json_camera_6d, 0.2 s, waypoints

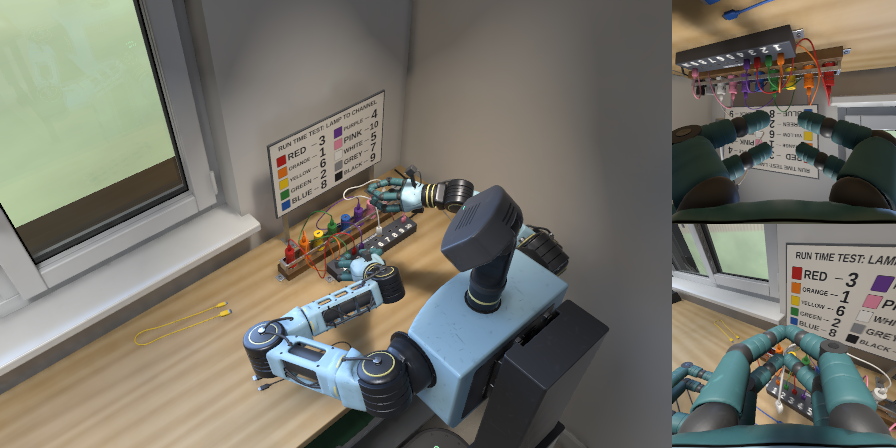R 102 -76 1461, -90 -4 43, 34 -66 67, 0, tips 19 -3 132, 19 7 133, -19 6 133, -19 -6 133. L 48 93 1477, -32 -21 92, -92 28 -26, 23, tips 19 19 109, 19 -20 109, -19 -20 109, -19 20 109. Base. Camera 1294, -2 -71 -70
{"right": {"position": [0.102, -0.076, 1.461], "rotation": [-0.255, -0.748, -0.613, 0.345, -0.662, 0.665], "gripper": 0.000, "thumb": [0.019, -0.003, 0.132], "index": [0.019, 0.007, 0.133], "middle": [-0.019, 0.006, 0.133], "ring": [-0.019, -0.006, 0.133]}, "left": {"position": [0.048, 0.093, 1.477], "rotation": [0.201, 0.939, 0.280, -0.925, 0.276, -0.262], "gripper": 0.023, "thumb": [0.019, 0.019, 0.109], "index": [0.019, -0.020, 0.109], "middle": [-0.019, -0.020, 0.109], "ring": [-0.019, 0.020, 0.109]}, "base": [0.000, 0.000, 0.000]}

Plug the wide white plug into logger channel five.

{"right": {"position": [0.102, -0.076, 1.461], "rotation": [-0.255, -0.747, -0.613, 0.344, -0.663, 0.665], "gripper": 0.000, "thumb": [0.019, 0.009, 0.126], "index": [0.019, -0.010, 0.124], "middle": [-0.019, -0.012, 0.124], "ring": [-0.019, 0.012, 0.123]}, "left": {"position": [0.113, 0.086, 1.487], "rotation": [0.094, 0.826, 0.556, -0.971, 0.199, -0.131], "gripper": 0.023, "thumb": [0.019, 0.020, 0.109], "index": [0.019, -0.020, 0.109], "middle": [-0.019, -0.020, 0.109], "ring": [-0.019, 0.020, 0.109]}, "base": [0.000, 0.000, 0.000]}
